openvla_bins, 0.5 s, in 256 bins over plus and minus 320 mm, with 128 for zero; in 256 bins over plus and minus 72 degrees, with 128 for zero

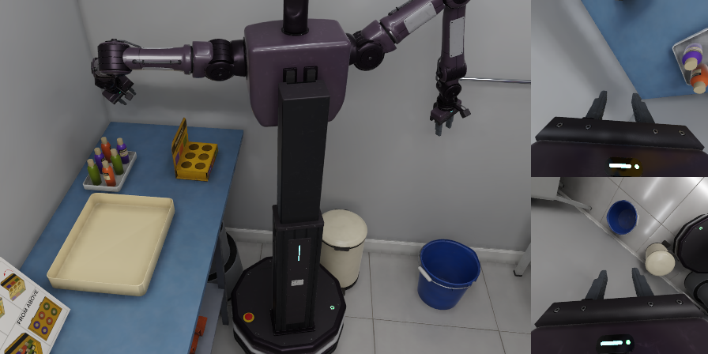R 672 -182 1811, 20 61 77, -79 56 -24, 44. L -550 -320 1926, 13 18 97, -67 74 -5, 44. Base. Camera 2109, -1 -75 -66

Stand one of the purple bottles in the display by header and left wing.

128 128 128 128 128 128 102 119 154 139 128 156 159 103 128 128 128
